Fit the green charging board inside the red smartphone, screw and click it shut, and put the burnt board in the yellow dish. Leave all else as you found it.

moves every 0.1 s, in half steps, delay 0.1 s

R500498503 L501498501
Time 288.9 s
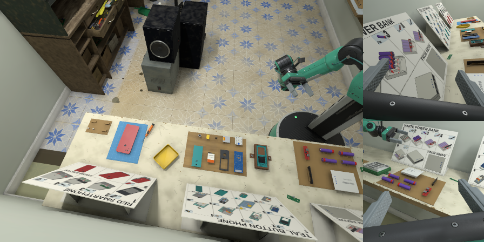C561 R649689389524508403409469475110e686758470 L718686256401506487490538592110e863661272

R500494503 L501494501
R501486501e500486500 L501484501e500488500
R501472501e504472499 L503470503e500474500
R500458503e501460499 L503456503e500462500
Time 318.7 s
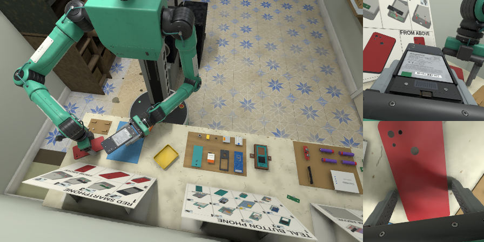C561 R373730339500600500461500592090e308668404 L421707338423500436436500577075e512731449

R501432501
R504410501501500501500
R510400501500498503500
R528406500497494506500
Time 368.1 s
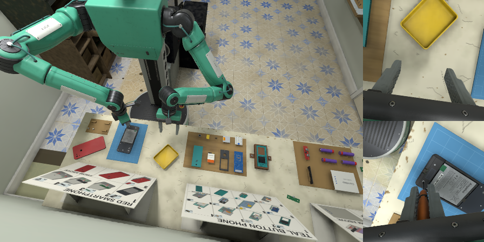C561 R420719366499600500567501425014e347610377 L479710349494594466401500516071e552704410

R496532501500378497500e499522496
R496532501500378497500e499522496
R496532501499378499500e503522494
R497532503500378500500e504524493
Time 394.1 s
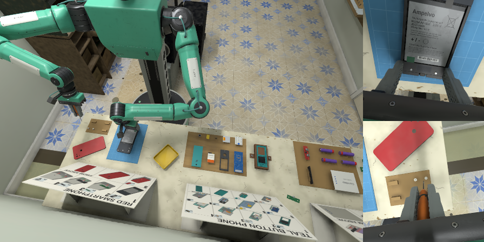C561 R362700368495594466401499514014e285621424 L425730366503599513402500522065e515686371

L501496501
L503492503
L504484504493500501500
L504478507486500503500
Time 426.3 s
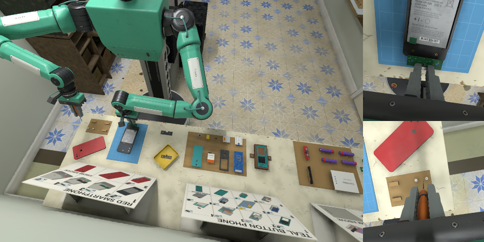C561 R362700368495594466401500516014e286621425 L426725371500600500402500521009e518680366

L501504496500502500500
L501510490
L500514489500502500500
L501514490
L500510494500502500500
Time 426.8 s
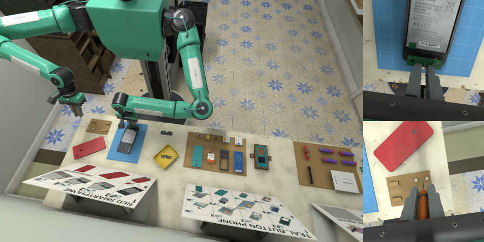C561 R362700368495594466401500516014e286621425 L426727369500600500402500522009e518680366

L501506499
L501502501
hold
hold
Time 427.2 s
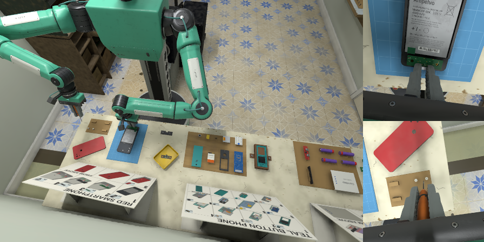C561 R362700368495594466401500516014e286621425 L425729368500600500403500523009e518680366

hold
L503500503
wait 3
L501500501
L501502501
hold
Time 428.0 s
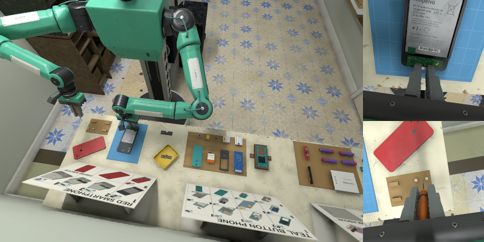C561 R362700368495594466401500516014e286621425 L425730369500600500403500523009e518681366

hold
hold
L501498501500500500507
hold
hold
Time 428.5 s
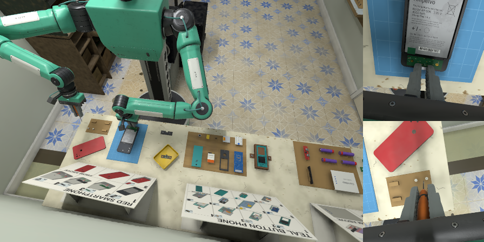C561 R362700368495594466401500516014e286621425 L425730369500600500403500523016e518681366

hold
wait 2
L503490503
L506482500
L521474496
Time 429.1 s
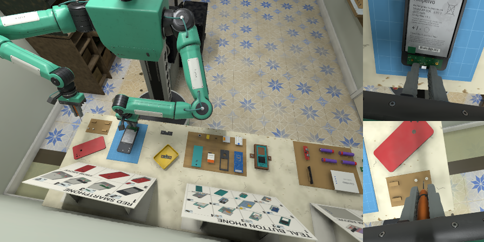C561 R362700368495594466401500516014e286621425 L426729369500600500403500523016e518681366

L542472491499498501500
L576480483499496501500
L605492477500496500540
L621498474501496499540
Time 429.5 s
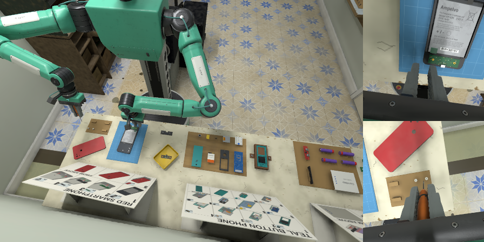C561 R362700368495594466401500516014e286621425 L440724365500600500402500521024e533676369

L624500471500494500540
L621502471500494500527
R501498501 L614502475500496500500
L586500481
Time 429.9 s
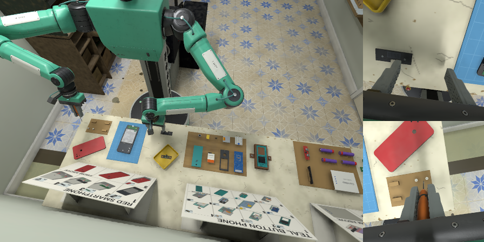C561 R363700368495594466401500516014e286621425 L463725360500600500401500517072e552671377

L557500488500498500500
L525500494
L510498499
hold
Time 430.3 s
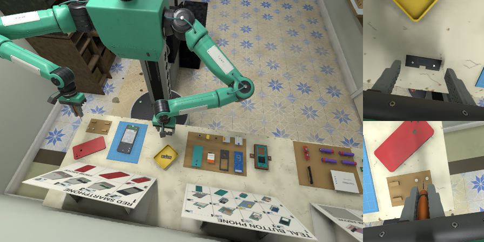C561 R363700367494594466401500516014e286621425 L474725357499600500401499516072e563667384

hold
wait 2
L497498503
hold
hold
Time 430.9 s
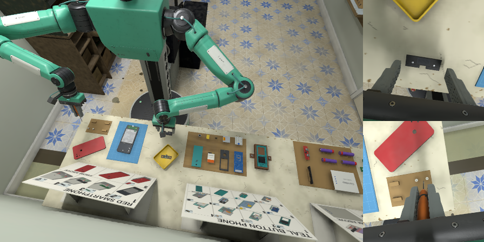C561 R363700367494594466401500516014e286621425 L473725358500600500401500516072e563667384

hold
L500512503
L500524503e494502497
L500530503e496504499
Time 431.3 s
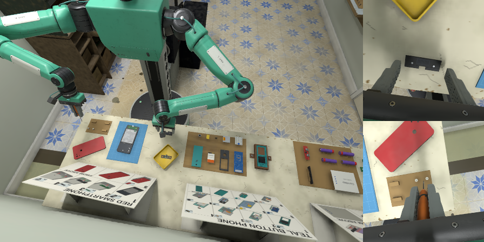C561 R363700367494594466401500516014e286621425 L473728358500600500401500516072e563668384

L500526503499498499500e494510500
L501520504
L501510501500500500500
L501504501
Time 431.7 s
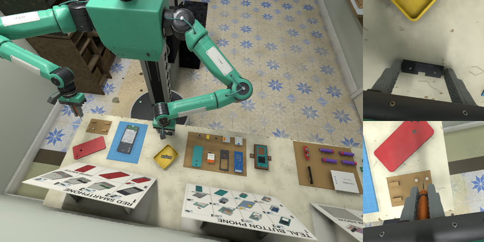C561 R363700367494594466401500516014e286621425 L473732358500600500401500516072e562669384

hold
hold
L501502501500500500495
hold
hold
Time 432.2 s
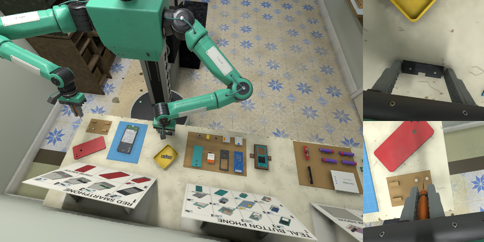C561 R363700367494594466401500516014e286621425 L473732358500600500401500516067e563669384

L500502503501500499495
hold
L500502503500500500495
hold
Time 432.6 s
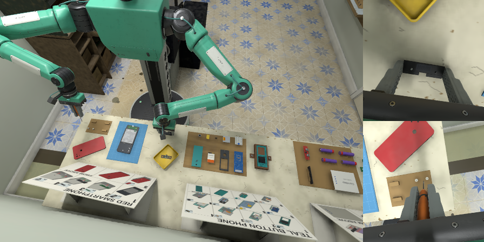C561 R363700367494594466401500516014e286621425 L473732358500600500401500516065e562669384

L500500503
L500492503
L500482503
L487472504
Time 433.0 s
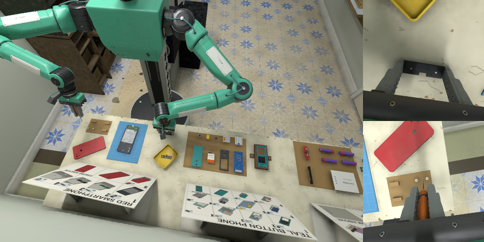C561 R363700367494594466401500516014e286621425 L473730358500600500401500516065e562669384

L470464507
L442466513500502500500
L414474519500504500500
L390484523500504500500
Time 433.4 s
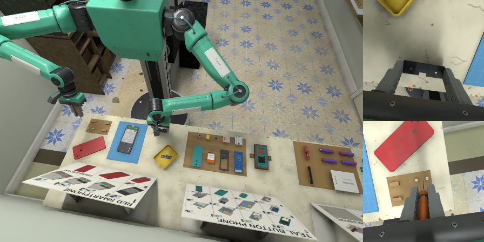C561 R363700368494594466401500516014e286621425 L462724360500600500401500517065e553671377

L380492525500504500500
L379498526500504500500
L384500526500504500500
L401502523499504501500
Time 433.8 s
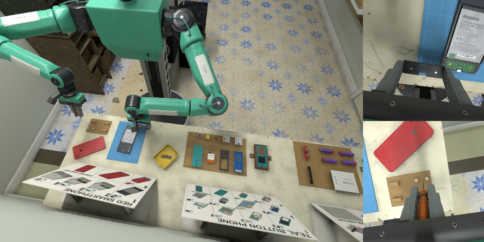C561 R363700367494594466401500516014e286621425 L439723364501600501402501519065e535675369

L428506516
L458508512499502501500
L483506506
L497504503
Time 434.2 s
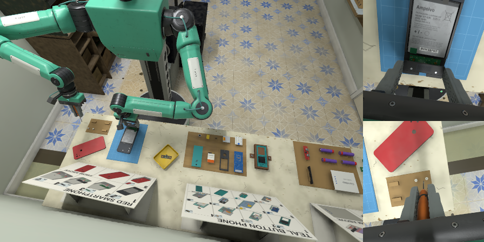C561 R362700367495594466401500516014e286621425 L425725367501600500402501521065e518679365

hold
hold
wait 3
L504498501
hold
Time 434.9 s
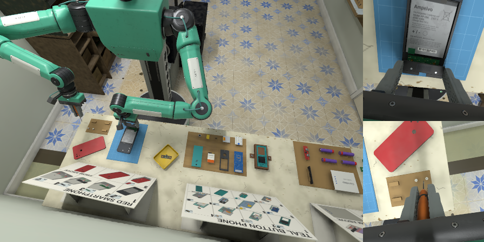C561 R363700367495594466401500516014e286621425 L425725367500600500402500521065e517679365

hold
hold
L501504499
L501510496
L503514494
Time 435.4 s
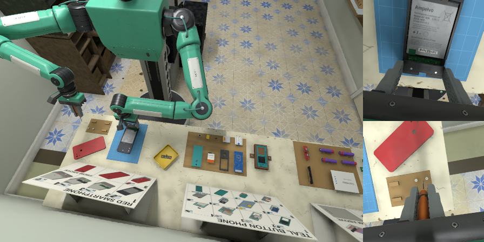C561 R363700368495594466401500516014e286621425 L425726367500600500402500521065e518679365

L501514496
L500510497
L500506500
hold
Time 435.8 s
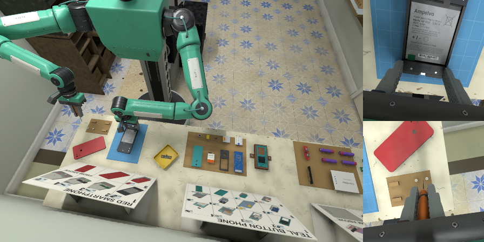C561 R363700367495594466401500516014e286621425 L425729365500600500402501521065e518680366

hold
hold
L503500500
L503502500
L501504501
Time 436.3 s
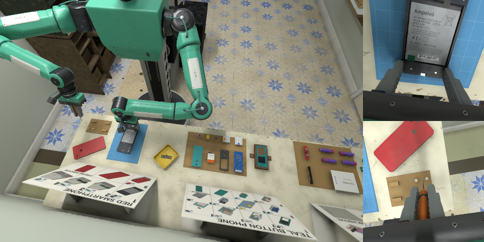C561 R363700367495594466401500516014e286621425 L425730365500600500402500521065e518681366

L501504501
L501504501
L501504501
L501506501
Le500496497
hold
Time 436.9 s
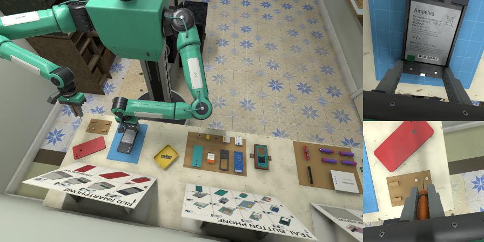C561 R363700368495594466401500516014e286621425 L425730365500600500402500521065e518681366

hold
L501502501
L501500501
hold
hold
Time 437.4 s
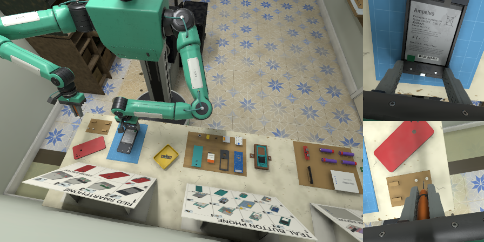C561 R363700367495594466401500516014e286621425 L425730365500600500402500521065e518680366

L501498501500500500514
L501498501500500500506
hold
hold
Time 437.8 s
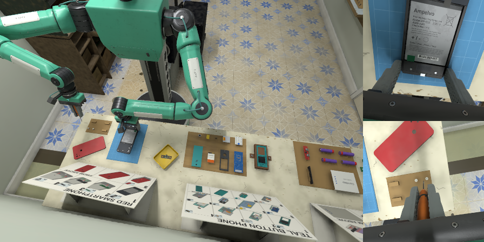C561 R363700367495594466401500516014e286621425 L425730365500600500402500521071e518680366

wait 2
L501492501
L504484501
R503498503500498500500 L511474497499500501500
R507498501500492503500 L523466494496500501500
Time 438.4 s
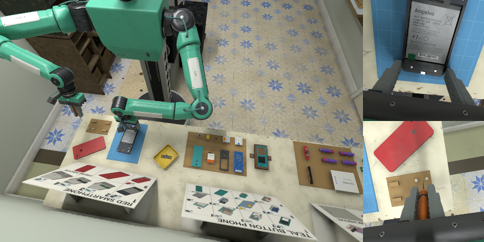C561 R363700367495594466401500516014e286621425 L425728365500600500402500521071e518679365

R516500501503478508500 L544462487493498501500
R525502500506462514500 L566462478489498503495
R535504498509440520500e525480457 L588468471486498503500
R545506497510422524500e536474446 L603472467483498503495
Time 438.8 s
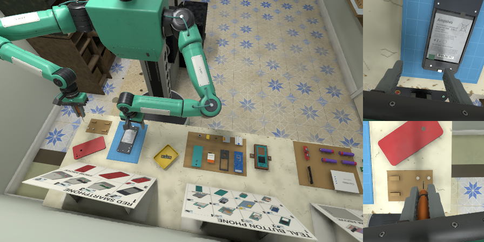C561 R367701367495595468401490487014e290619419 L438720361499600492402500520066e532673367

R552506498511410525500e545472440 L609474464482496504500
R554508500513406527500e549474439 L609474464482496504495
R552508498511404525500e552474442 L607474465480496503500
R552508498513402524500e552476445 L604476466480498503495
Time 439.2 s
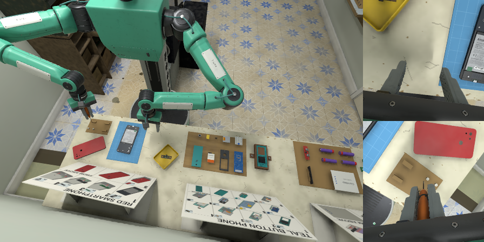C561 R378703366496596474435477427014e300613407 L462714353496597478402500518056e556665376

R552508498511402523500e556478446 L593478468483498503500
R552508498511402520500e553480452 L579482474486498503495
R551508497511402520500e555482453 L555486481490498501500
R551508497511402517500e558486456 L534490489494498500495
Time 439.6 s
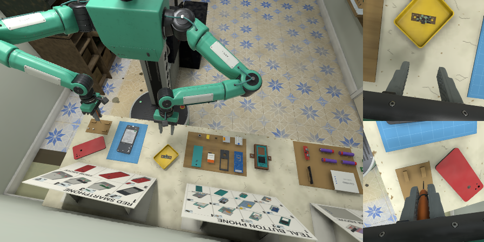C561 R388705366496598479494479402014e309609399 L478711348495595468401500516046e569660386

R551510497510402516500e554490460 L514494497
R551510497511402514500e551494463 L504498501497500500495
R551508500510402513500e551496466
R551508500510400513500e549498467 L499498501500500500495
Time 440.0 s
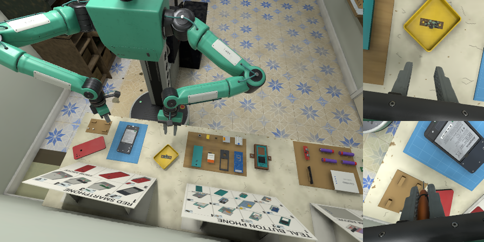C561 R401708365498599486569491429014e324606388 L481710347495594466401500516036e573657390

R552508498510400510500e551504469
R551508497510400507500e551508471
R551508497509400506500
R549508498509400506500
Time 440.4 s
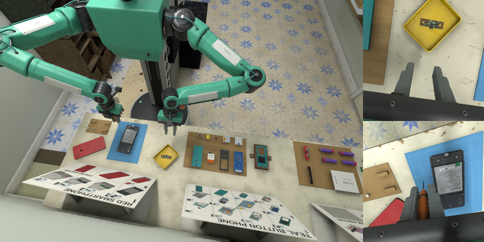C561 R411710364499600491599500485014e332607384 L481710346495594466401500516031e573657390

R549508498507400504500
R549508498509402503500e542520477
R547508498507410501500e539518480
R540508500506422500500e530520484
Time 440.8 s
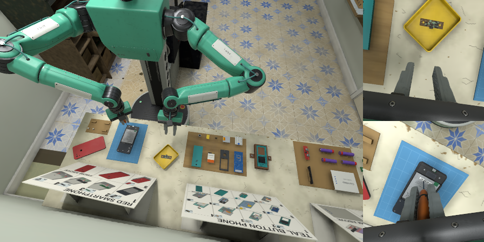C561 R422712363499600497584502554014e341610379 L481710347495594466401500516031e573657390

R525504500504444499500e521516490
R514502500503466500500
R507500501500484500500
hold
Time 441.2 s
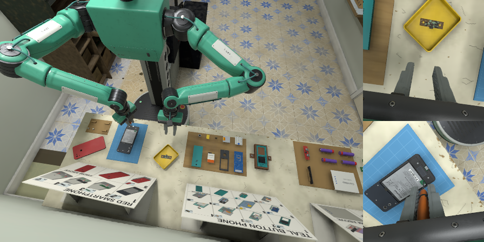C561 R427713363500600500559500581014e347613376 L481710347495594466401500516031e573658390

hold
hold
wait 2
R494498500 L496498504
R493498501 L494498503
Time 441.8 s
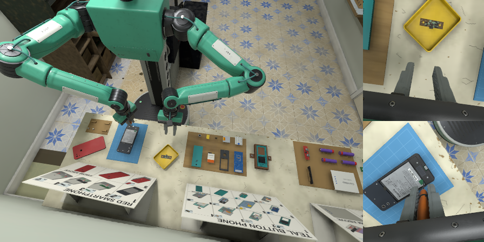C561 R427713363500600500559500581014e347613376 L481710347495594466401500516031e573658390

hold
L499498501
hold
R500500503
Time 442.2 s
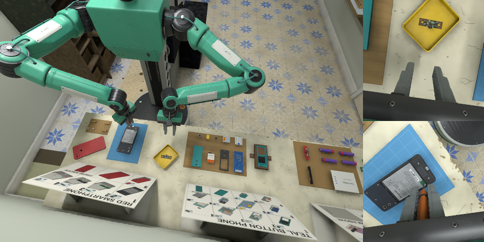C561 R426713363500600500559500581014e346613376 L480710347495594466401500516031e573658390

R504506504500498500500
R509516506500494500500
R511520506500492500500
R511520506499494499500
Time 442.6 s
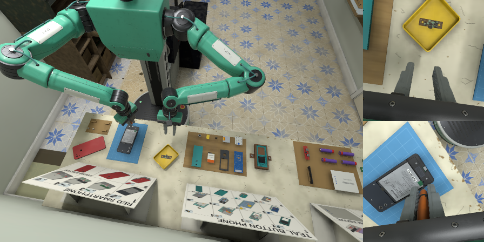C561 R428715363500600500556500583014e348614376 L480710347495594466401500516031e573658390

R507512507499496499500
hold
hold
R499498501
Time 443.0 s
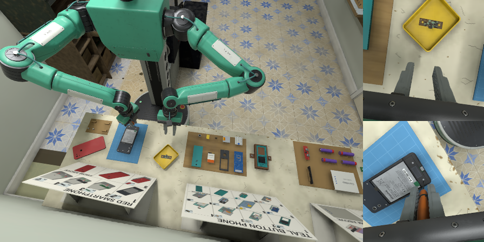C561 R429718364500600500554500584014e350616375 L480710347495594466401500516031e573658390

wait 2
R499504501
R499510501
R499516501
R499520501500508500500
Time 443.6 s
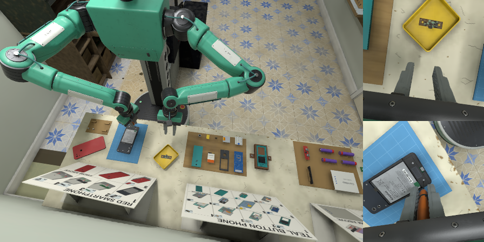C561 R429719364500600500554500584014e350618375 L480710347495594466401500516031e573658390

R497526503500550500500
R497530503500594500500e507518496
R497532503501616499500e507520496
R499532501503620500500e504520496
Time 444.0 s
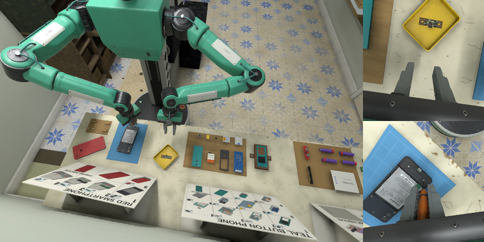C561 R429719364500600499580501561014e350618374 L480710347495594466401500516031e573658390

R499532501501622499500e500522497
R499532501500622500500e500520497
R499530501500622500500e504520496
R499530501501622499500e500518497
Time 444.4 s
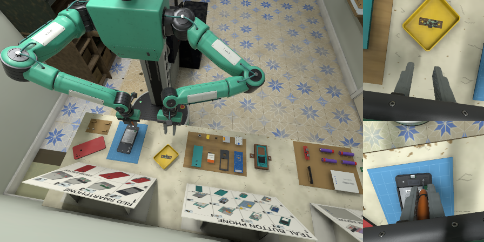C561 R430719363499600500594501466014e351618374 L480710347495594466401500516031e573658390

R497530500499622499500e503518497
R497530500499622499500e503518497
R497530500499622499500e500518497
R497530500499622499500e500518497
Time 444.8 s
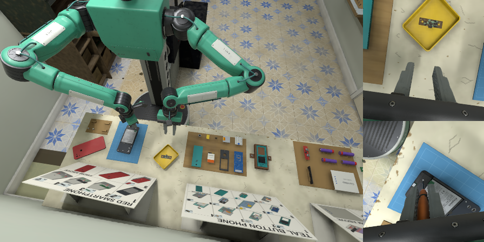C561 R429719363499600500533501406015e351617374 L480710347495594466401500516031e573658390

R497530500499622499500e503514497
R497530500499622499500
R496530499499622501500
R496530499499622501500
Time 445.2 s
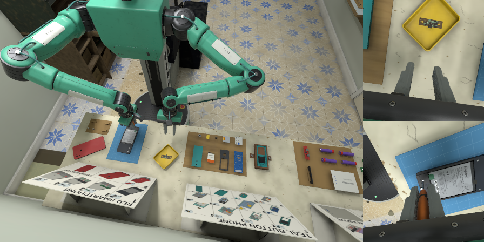C561 R429719363500600501448501415015e351617374 L480710347495594466401500516031e573658390

R494530500499622501500
R494530500499622501500e510510496
R493530501499622501500
R494530503499622501500
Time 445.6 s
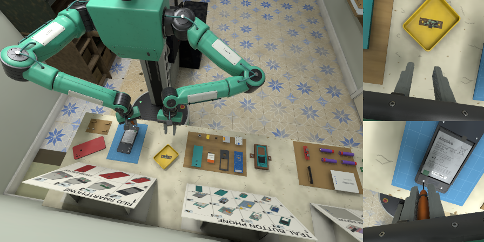C561 R430719363500600501401501486014e351616374 L480710347495594466401500516031e573658390

R494530503499622501500
R494530503500622503500e510512496
R494530503501622501500e513512496
R496528504501614501500
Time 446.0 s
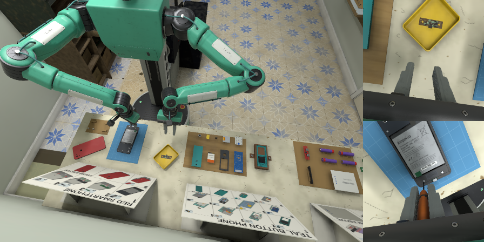C561 R429719363500600500427500568014e351615375 L480710347495594466401500516031e573658390

R496512504500572503500
R497496503499520501500
R497490503500456500500
R497486503499406499500
